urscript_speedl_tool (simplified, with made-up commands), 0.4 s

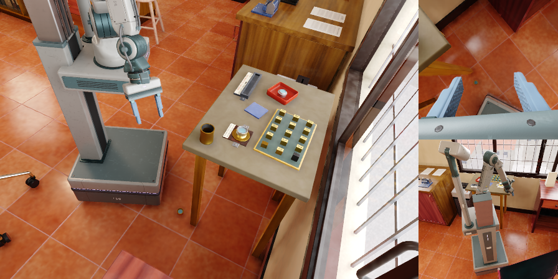R -143 622 661, 22 91 -36, -86 1 -51, 67. Base. Camera 1516, 7 73 68, 100 -9 0

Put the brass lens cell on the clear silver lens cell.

speedl(in_tool([0.000, 0.000, 0.000, 0.00, 0.00, 0.00]), a=5)
rq_move(101)
set_base([-0.144, 0.000, 0.002])
